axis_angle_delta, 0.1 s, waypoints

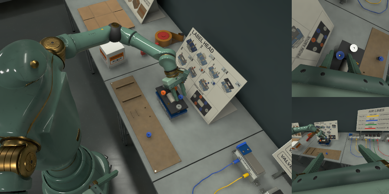R 416 -321 1262, 64 65 -41, 73 -68 5, 110. L 621 221 968, 35 -42 -84, -77 -64 0, 42. Base. Camera 473 -530 2000, -2 58 -81, 100 3 0

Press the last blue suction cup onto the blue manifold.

right position: 0.0 0.0 0.0; rotation: -0.08 -0.86 -0.50 0.2
left position: -4.0 -3.7 2.5; rotation: -0.11 -0.04 -0.99 5.8
base: 0.0 0.0 0.0
